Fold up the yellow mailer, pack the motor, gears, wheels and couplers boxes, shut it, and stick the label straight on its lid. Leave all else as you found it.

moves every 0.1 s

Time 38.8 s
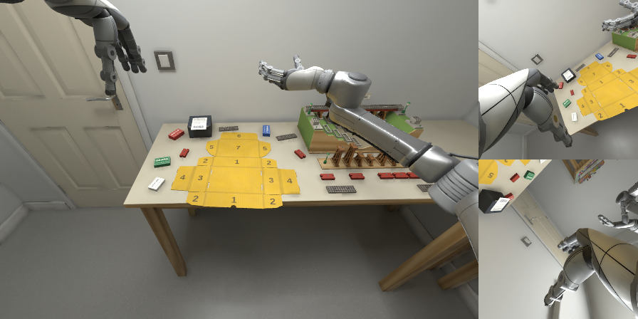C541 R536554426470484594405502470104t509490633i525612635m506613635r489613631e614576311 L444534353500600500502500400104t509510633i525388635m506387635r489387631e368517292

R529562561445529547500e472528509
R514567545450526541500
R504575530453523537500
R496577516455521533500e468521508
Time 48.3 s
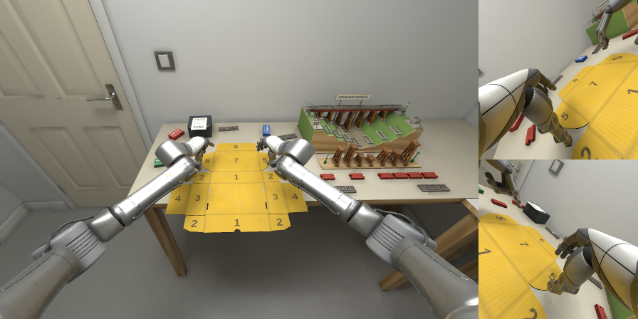C541 R527641417483592535461461583060t512513634i525589635m506589636r489589631e592613303 L465641416515592536464539415074t509510633i516388634m507454583r489457573e405613300

R499498493499497498500 L498499496497498501500t501494501i500503501
R496498482499490495500e518485504 L493500490491494502500t502490501i500507501
R495497475499485494500 L490500486486490503500t502488501i500510501
R495498472498484493500 L489500486485489503500t502489500i500511500
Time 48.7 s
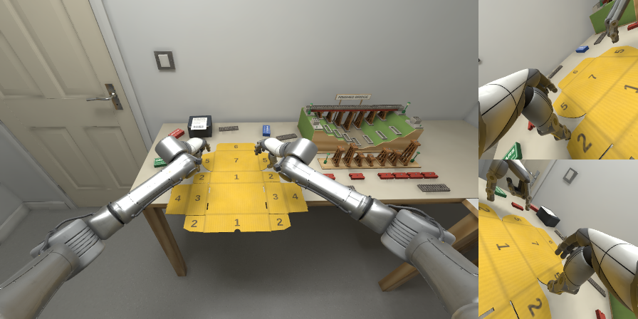C541 R525640409485594532446465577060t512513634i525589635m506589636r489589631e599608304 L462642411509597523473525407058t510499634i517397636m507453580r489457571e404612301

R494498472497484493500 L489500486485490503500t502490498i500510500
R493498473497484493500 L489502486485490503500t502490494i499510497
R493498473497483493500 L489501487485489503500t503490491i500510493
R493497473497483493500 L489500488485489503500t503490490i500510490
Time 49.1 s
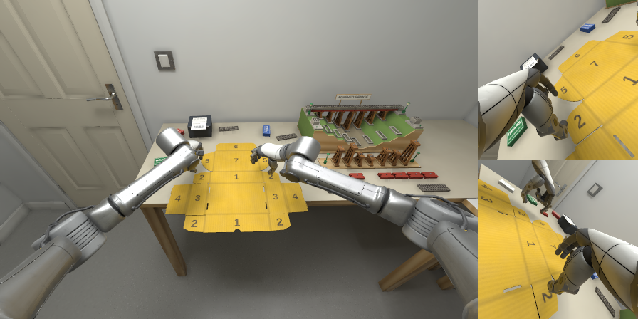C541 R523640397489596526425475562060t512513634i525589635m506589636r489589631e608598305 L456643405503600502488502401037t513486627i516411631m507453580r489457571e405609304

R493497473497484493500 L489501488484490503500t501496495i500510491e506486513
R492498474497484494500 L489501488485490504500t501497497i500504495
R491497474497484494500 L491500491488492503500i500503498
R491497473497484493500 L497499495
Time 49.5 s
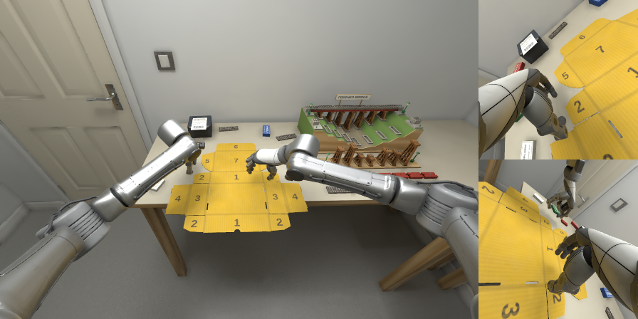C541 R519640386493598520411485543060t512513634i525589635m506589636r489589631e612588308 L452644400501599483501483401030t514482623i516418624m507453580r489457571e406605308

R490498473497483493500 Lt500498499
R490498474498483493500 Lt499500502i500502499
R490500475498485493500 Lt500493500i501509498m500500497r500499498
R491507478498487494500 Lt500501501i500501500m500499500r500499500
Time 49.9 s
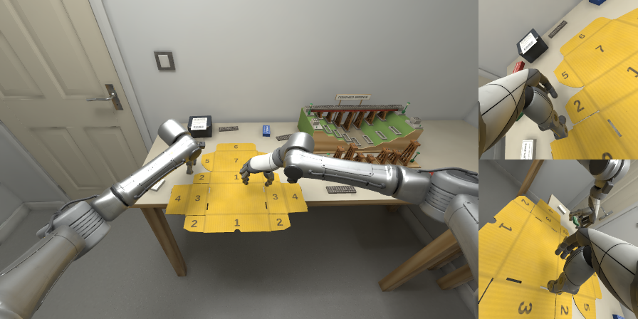C541 R516640375499599517402496521060t512513634i525589635m506589636r489589631e612581312 L452644400500598483501483402024t515479623i517423623m507453579r489456570e407605308

R493517485498491496500 Lt500496498i500503499m500500499r500500499
R497526493 Lt500502499i499495501m500500502r500500502
R499528497 Lm500500501
R500523499 L500499499r500500501
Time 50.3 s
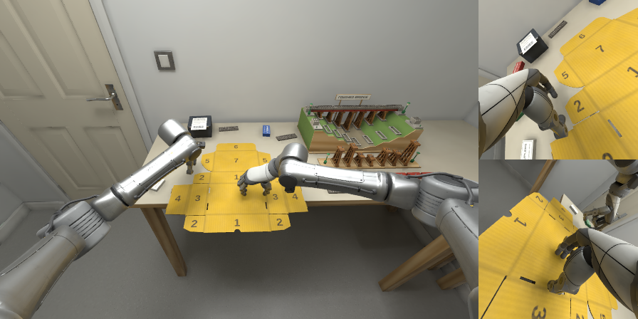C541 R514651372501599515401499515060t512513634i525589635m506589636r489589631e609585312 L452644400500598483501483402027t515479622i517420623m506453580r489456572e407605308

R500513499
R501507499
Ri500501501
hold
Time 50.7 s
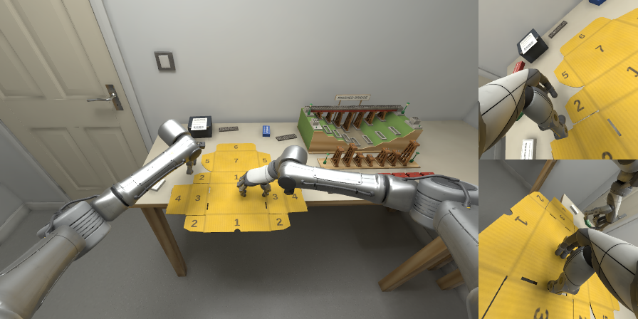C541 R514652373500599516401497515060t512512634i525587635m506589636r489589631e608587312 L452644401500599483501483401028t515480622i516419624m506453580r489456571e407605309

hold
Rt500501501i501502501
Ri501503501
Rt500502501 L499500500
L499500501
Ri500504501
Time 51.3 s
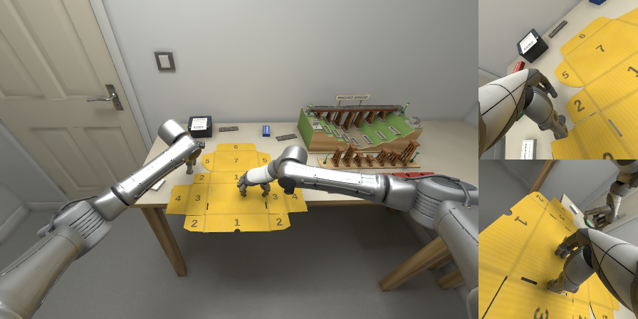C541 R514652373500599516401497516059t512513635i525587636m506589636r489589631e608587312 L452644401500599483501483401028t515480622i516419624m506453580r489456571e407605309

Rt500501500
hold
Rt500501499i501505500 L500501500
L500511499
L501522499
